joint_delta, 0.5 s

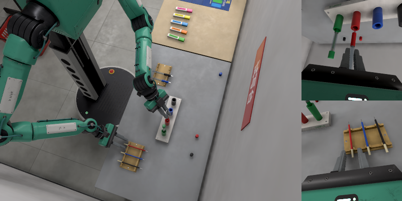R joints -5 65 -48 107 -33 -30 -85, 452 -392 884, 78 9 -62, 12 -99 1, 30. L joints 33 -8 -62 78 -7 -69 50, 606 -197 998, 67 -21 -71, 31 95 0, 11. Torso joints 864. Base. Camera 758 -579 2142, -21 34 -92, 90 43 -4

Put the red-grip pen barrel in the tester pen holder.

R506480498474492510498500 L484498494455480549515489 B500500500
